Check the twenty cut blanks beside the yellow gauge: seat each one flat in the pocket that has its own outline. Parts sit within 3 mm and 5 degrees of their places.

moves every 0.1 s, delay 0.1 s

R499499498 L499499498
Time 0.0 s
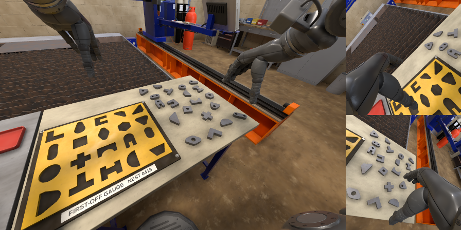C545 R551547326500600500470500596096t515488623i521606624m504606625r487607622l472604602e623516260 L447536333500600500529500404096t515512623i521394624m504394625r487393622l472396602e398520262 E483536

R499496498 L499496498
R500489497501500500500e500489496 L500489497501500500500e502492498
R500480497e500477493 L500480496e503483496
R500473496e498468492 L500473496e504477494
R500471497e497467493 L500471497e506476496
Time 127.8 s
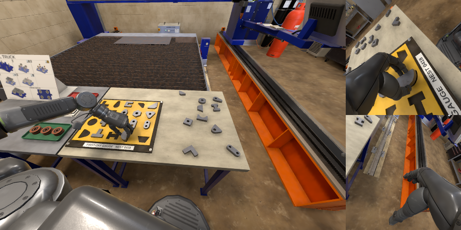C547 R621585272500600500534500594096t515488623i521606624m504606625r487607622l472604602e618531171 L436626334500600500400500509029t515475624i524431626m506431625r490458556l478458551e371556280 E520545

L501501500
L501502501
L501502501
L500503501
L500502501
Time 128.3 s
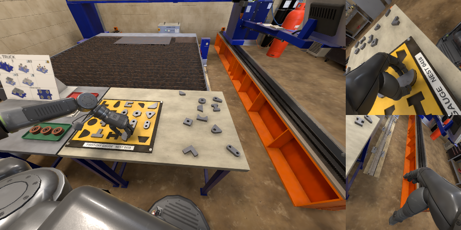C547 R621585272500600500534500594096t515488623i521606624m504606625r487607622l472604602e618531171 L436628334500600500400500509029t515475624i524431626m506431625r490458556l478458551e371556280 E520545

L501501501
hold
hold
hold
L500500500500499500500t500492499i499505499m500504499
Lt500501500i500501500m500501500
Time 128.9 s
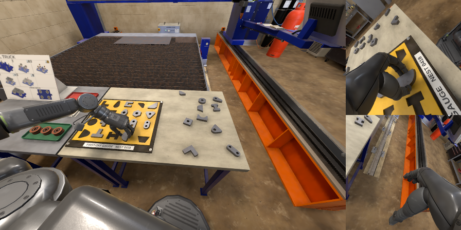C547 R621585272500600500534500594096t515488623i521606624m504606625r487607622l472604602e618531171 L436629334500600500400500509029t515475624i524431626m506431625r490458556l478458551e371556280 E520545

L500499501500499500500i500499500m500499500
L501498501t500501500i500498500m500498500
L501494501500500500500t500501500i500497500m500497500
L501489501t500502500i500497500m500497500
L505482500500499500500t500507500i500492500m500492500r500500503l501502502
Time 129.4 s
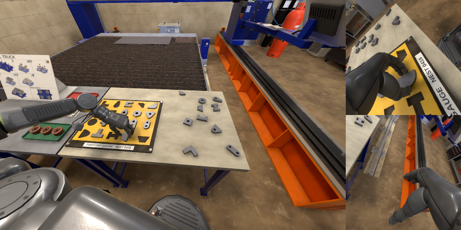C547 R621585272500600500534500594096t515488623i521606624m504606625r487607622l472604602e618531171 L436627334500600500400500508035t514478625i524429626m506428626r490458556l478458551e371556280 E520545

L510478498500496500500t500512500i500488500m500488500r500501503l500501502
L521482496500493500500t501513500i500487500m500487500r500502507l501502505
L533488493500492500500l500501503
L545494491500492500500l501502504
L551498489499491500500r500500502
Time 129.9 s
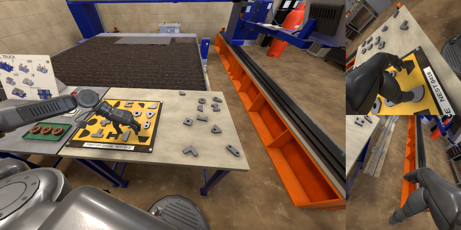C547 R621585272500600500534500594096t515488623i521606624m504606625r487607622l472604602e618531171 L447619332500600500400500498064t515492625i524414626m506414626r490460563l478460556e371555279 E520545

L554500488499491500500r500500502l501501502
L554500488500491500500r500500502l500500502
L553499488500491500500r500500502e517508535
L554499487500490499500
L553499488500490499500l500499501
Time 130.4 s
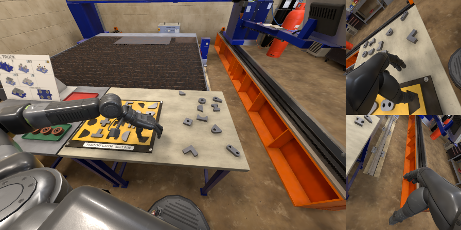C547 R621585272500600500534500594096t515488623i521606624m504606625r487607622l472604602e618531171 L474619325499600500402499482065t515493625i524413626m506413626r490460566l479461559e377560294 E520545

L554500488500491500500
L553500489500491500500
L553499488500490499500
L548499489500490499500
L542500490500491500500e549510531
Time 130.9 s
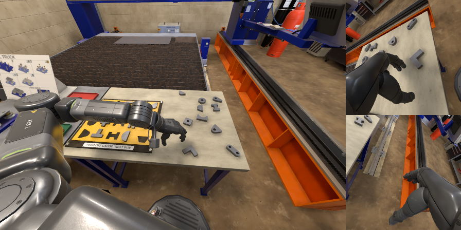C547 R621585272500600500534500594096t515488623i521606624m504606625r487607622l472604602e618531171 L502619318500600500406500466065t515493625i524413626m506413626r490460566l478461560e397566316 E520545

L533504493500491500500e541510522
L525507495500492500500
L517510496500493500500
L511511498501495500500
L505511499500497499500
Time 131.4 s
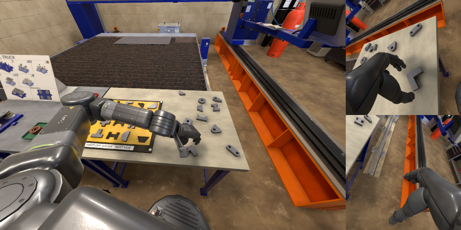C547 R621586272500600500534500594096t515488623i521606624m504606625r487607622l472604602e618531171 L516622315499600500412499453065t515493625i524413626m506413626r490460566l478461560e417573327 E520545

L502509499500498499500
L500505500
hold
hold
hold
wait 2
